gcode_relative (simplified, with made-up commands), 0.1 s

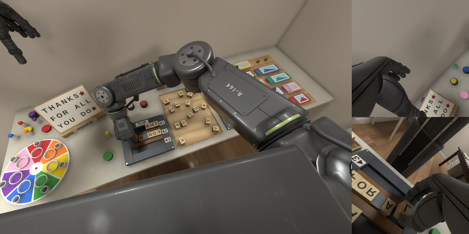R 342 115 62, -1 -1 -100, -99 -12 1, 22, tips 12 22 104, 20 56 106, 6 56 105, -8 35 47, -18 35 43. L 482 261 393, 0 0 -100, -100 0 0, 81, tips 13 10 103, 18 -89 104, 3 -90 105, -11 -90 102, -24 -88 86. Base. Head -13 61. Camera 117 -11 589, 47 -11 -88, -22 -98 0

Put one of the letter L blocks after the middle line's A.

T1 G91 G1 X0.4 Y0.2 Z-0.6 A0.0 B0.0 C0.0 S6.9
T2 G91 G1 X0.0 Y-0.3 Z0.1
